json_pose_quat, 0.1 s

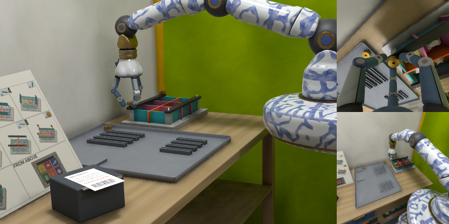R 689 35 881, -1 1 -100, -92 -40 0, 33, tips 0 -24 146, 23 12 146, -21 13 146. Base. Camera -254 1605 1286, 44 -87 -24, -89 -45 -4
{"arm": {"position": [0.689, 0.035, 0.881], "rotation": [0.003, -0.836, 0.548, 0.007], "gripper": 0.033, "thumb": [0.000, -0.024, 0.146], "index": [0.023, 0.012, 0.146], "middle": [-0.021, 0.013, 0.146]}, "base": [0.000, 0.000, 0.000]}

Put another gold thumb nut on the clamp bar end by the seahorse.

{"arm": {"position": [0.690, 0.034, 0.882], "rotation": [0.003, -0.883, 0.470, 0.007], "gripper": 0.034, "index": [0.023, 0.013, 0.146]}}
